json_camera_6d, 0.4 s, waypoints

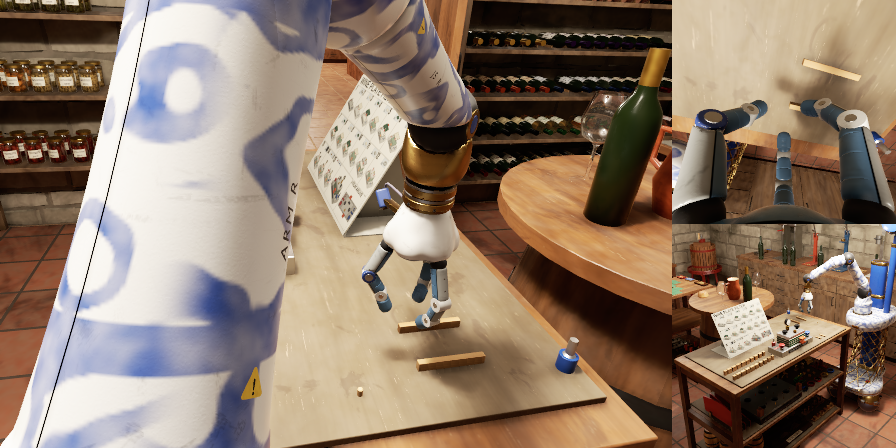R 97 106 616, -6 87 48, 100 8 -2, 44, tips 0 -30 146, 26 15 147, -25 15 146. Base. Camera 479, 4 -89 -45
{"arm": {"position": [0.097, 0.106, 0.616], "rotation": [0.059, -0.478, 0.877, 0.996, 0.083, -0.022], "gripper": 0.044, "thumb": [0.000, -0.030, 0.146], "index": [0.026, 0.015, 0.147], "middle": [-0.025, 0.015, 0.146]}, "base": [0.000, 0.000, 0.000]}

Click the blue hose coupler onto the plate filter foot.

{"arm": {"position": [0.248, 0.114, 0.627], "rotation": [0.237, -0.444, 0.864, 0.970, 0.154, -0.187], "gripper": 0.045, "thumb": [0.000, -0.030, 0.146], "index": [0.026, 0.015, 0.147], "middle": [-0.026, 0.015, 0.147]}, "base": [0.000, 0.000, 0.000]}
